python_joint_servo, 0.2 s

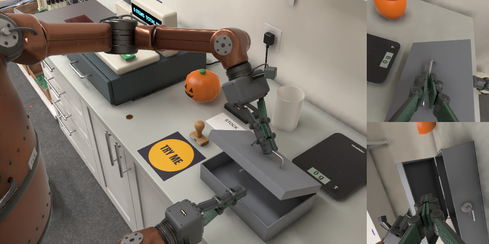R joints 14 0 -32 84 -107 10 25, 586 181 110, 70 71 0, 0 0 -100, 0. L joints 33 62 -22 86 -90 64 -32, 650 306 151, 45 -48 -76, -70 -71 3, 5. Torso joints 492. Camera 565 -372 779, -14 75 -64, 99 17 -2
right.servo_j([0.245, 0.009, -0.567, 1.475, -1.871, 0.167, 0.433])
right.gripper.move(0.000)
left.servo_j([0.583, 1.086, -0.384, 1.494, -1.578, 1.111, -0.556])
left.gripper.move(0.005)
torso.move(0.492)

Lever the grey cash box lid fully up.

right.servo_j([0.392, -0.041, -0.577, 1.310, -1.811, 0.112, 0.416])
left.servo_j([0.601, 1.074, -0.375, 1.435, -1.527, 1.146, -0.587])
left.gripper.move(0.000)
